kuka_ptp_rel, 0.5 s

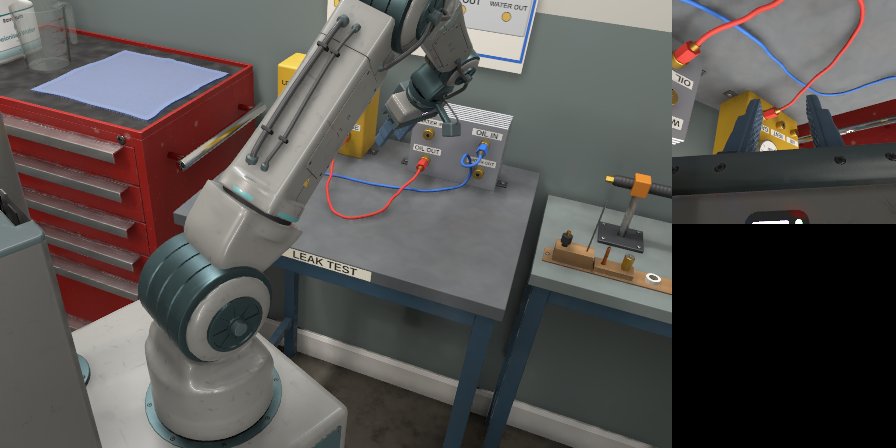R joints 4 38 21 87 24 48 -87, 634 217 153, 7 53 -84, -99 11 -1, 42. Torso joints 520. Base. Camera -205 -432 654, 61 56 -56, 71 -71 5

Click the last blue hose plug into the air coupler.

PTP_REL {A1 -2.54, A2 2.07, A3 4.69, A4 -0.81, A5 -5.08, A6 7.15, A7 -10.00}
